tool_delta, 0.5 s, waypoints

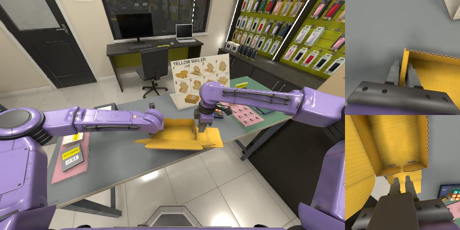R 141 452 352, 0 100 0, 4 0 100, 18. L -95 507 393, -8 86 51, 99 10 -2, 20. Base. Head 0 46. Camera 532, 0 72 70, 100 0 0

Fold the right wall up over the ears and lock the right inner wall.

R537503530500500500518 L500502511502503499500 B500500500
